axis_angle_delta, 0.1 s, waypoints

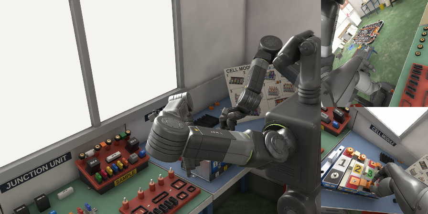R 340 -25 990, 0 1 -100, 97 -23 0, 2, tips 15 35 125, 16 59 125, 6 44 75, -10 40 66, -21 39 60. L 247 333 1055, 0 0 -100, 83 -57 0, 20, tips 15 -22 124, 15 -71 126, 7 -43 74, -10 -40 66, -22 -39 59. Base. Camera -412 1020 1724, 68 -61 -41, -69 -72 -8

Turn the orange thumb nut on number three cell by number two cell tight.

right position: -0.1 -0.1 -0.4; rotation: -0.02 0.02 -1.00 30.5; gripper: 0.4; thumb: 0.1 0.0 -0.1; index: -0.2 0.5 0.2; middle: 0.0 0.0 0.0; ring: -0.1 0.0 0.0; little: 0.0 0.1 0.0
left position: 0.1 -0.1 0.1; rotation: 0.69 0.70 0.17 0.4; gripper: 2.0; thumb: 0.0 0.0 0.0; index: 0.0 0.0 0.0; middle: 0.0 0.0 -0.1; ring: 0.0 0.0 0.0; little: 0.1 0.0 -0.1
base: 0.0 0.0 0.0
